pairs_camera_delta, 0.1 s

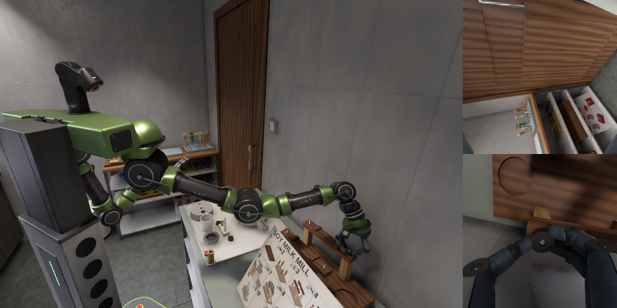R 447 363 812, 1 93 36, -66 -27 70, 18, tips 0 -17 143, 12 18 145, -12 19 145. L -298 127 1394, 67 6 74, -25 96 15, 126, tips 0 103 127, 12 -102 129, -12 -102 129. Base. Camera 805, -1 -93 -36

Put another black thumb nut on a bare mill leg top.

R: position x=+0 y=+1 z=+0 rotation rx=-0.4 ry=+17.0 rz=+6.1 grip=-15 thumb thumb_x=+0 thumb_y=+18 thumb_z=-8 index index_x=+0 index_y=-16 index_z=-6 middle middle_x=+0 middle_y=-16 middle_z=-6 | L: position x=+0 y=+0 z=+0 rotation rx=-0.1 ry=+0.0 rz=+0.0 thumb thumb_x=+0 thumb_y=+0 thumb_z=+0 index index_x=+0 index_y=+0 index_z=+0 middle middle_x=+0 middle_y=+0 middle_z=+0 | base forward=+0 left=+0 turn_left=+0.0
